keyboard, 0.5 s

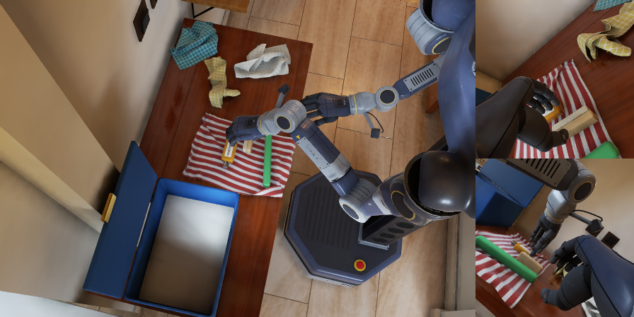R 228 1134 577, -64 77 -5, -76 -64 -6, 44, tips 15 18 124, 21 76 125, 4 76 125, -13 77 122, -28 79 109. L 47 1175 548, 0 100 0, 98 0 -20, 41, tips 15 -18 124, 21 -75 125, 4 -75 125, -12 -75 122, -28 -78 109. Base. Camera 1233, 2 93 37, 100 -2 0

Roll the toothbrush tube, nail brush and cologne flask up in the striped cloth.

L> d12 f3 w6 q1 x1 thumb 0 -2 0 index 0 2 0 ring 0 2 0 little 0 2 0
